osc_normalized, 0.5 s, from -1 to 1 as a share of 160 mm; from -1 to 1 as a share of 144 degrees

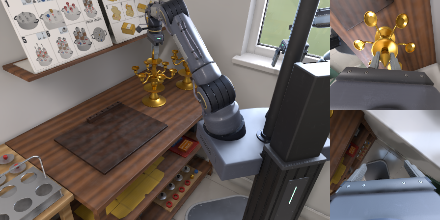R 307 -272 304, 26 -5 -97, -17 -99 0, 110. L 593 306 278, 0 0 -100, 99 13 0, 28. Base. Camera -704 604 799, 81 -23 -54, -25 -97 3

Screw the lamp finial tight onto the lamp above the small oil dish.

[0.000, 0.000, 0.000, 0.000, 0.000, 0.000, -1.00, -0.007, 0.006, -0.001, 0.000, 0.002, -0.426, 0.60, 0.000, 0.000, 0.000]
